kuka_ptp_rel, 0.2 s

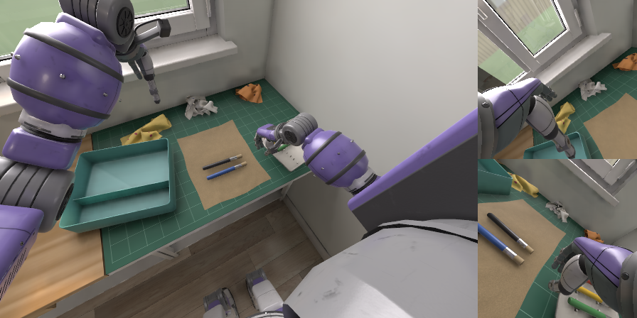R joints 12 36 -10 105 30 -60 10, 434 -277 50, 0 0 -100, 99 14 0, 23, tips 15 27 125, 24 66 125, 7 66 125, -10 40 66. L joints 73 7 -43 85 21 -97 42, 581 11 306, 0 0 -100, -100 0 0, 96, tips 15 12 123, 21 -106 124, 4 -106 125, -13 -107 122. Torso joints 518. Base. Head -23 56. Camera 94 -28 601, 51 -22 -83, -40 -92 0

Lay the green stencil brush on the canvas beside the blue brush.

R: PTP_REL {A1 -0.47, A2 4.04, A3 2.11, A4 -3.50, A5 6.95, A6 3.21, A7 -4.89}
R: GRIP(23.7)
